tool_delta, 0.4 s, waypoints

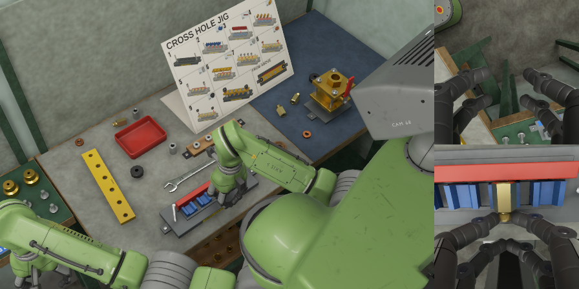R 39 1165 714, 0 100 0, 79 0 61, 11, tips 18 -14 146, 18 12 146, -18 5 146, -18 -6 146. L -366 1076 447, 0 100 0, -97 0 -25, 35, tips 18 26 147, 18 -25 146, -18 -26 146, -18 25 146. Base. Camera 1210, 1 79 61, 100 -1 0

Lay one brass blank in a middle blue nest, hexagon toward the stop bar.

R501500499500500500506t500497500i500504500m500504501r500496500 L500500500500500500499t500500500i500499500m500500500r500500500 B500500500
